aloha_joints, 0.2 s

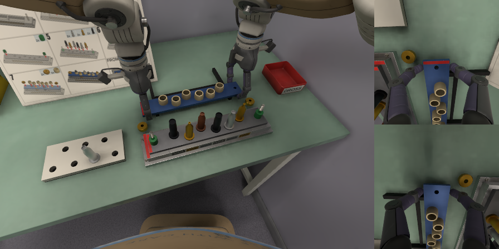R joints 113 -7 -138 49 -62 47 -48, 521 -151 885, 0 0 -100, -96 -29 0, 55, tips 0 -36 146, 0 35 146. L joints 122 1 -128 84 -56 32 10, 440 119 885, 0 0 -100, 96 29 0, 55, tips 0 36 146, 0 -35 146. Torso joints 422. Base. Head 0 55. Camera 103 0 1280, 57 0 -82, 0 -100 0
[2.121, 0.024, -2.232, 1.467, -0.975, 0.559, 0.168, 0.43, 0.000, 0.036, 0.146, 0.000, -0.035, 0.146, 1.968, -0.115, -2.408, 0.857, -1.079, 0.816, -0.837, 0.43, 0.000, -0.036, 0.146, 0.000, 0.035, 0.146, 0.422, 0.000, 0.000, 0.000, 0.002, 0.960]

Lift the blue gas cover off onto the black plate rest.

[2.121, 0.024, -2.232, 1.466, -0.975, 0.560, 0.167, 0.52, 0.000, 0.041, 0.146, 0.000, -0.040, 0.146, 1.968, -0.116, -2.406, 0.859, -1.079, 0.815, -0.836, 0.52, 0.000, -0.042, 0.146, 0.000, 0.040, 0.146, 0.422, 0.000, 0.000, 0.000, 0.002, 0.959]
